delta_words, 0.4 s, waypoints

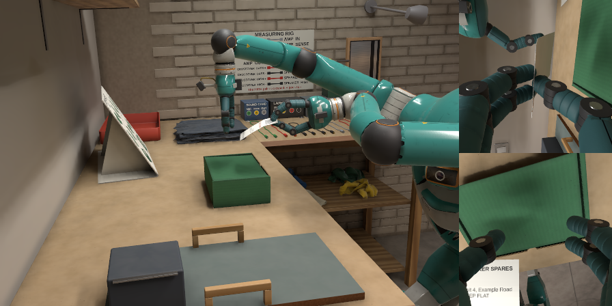R -16 265 1254, 0 100 0, 5 0 100, 60, tips 0 -39 146, 12 38 146, -12 38 147. L 120 240 1184, -98 17 6, 17 99 2, 0, tips 0 5 145, 12 -7 146, -12 -8 146. Base. Camera 455, -1 27 96, 100 3 0

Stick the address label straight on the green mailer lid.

R right 0 close 1t500500500i500501500m500500500 L right 0 tipaway 0 open 1t500494497i500508496m500508496 B485442555
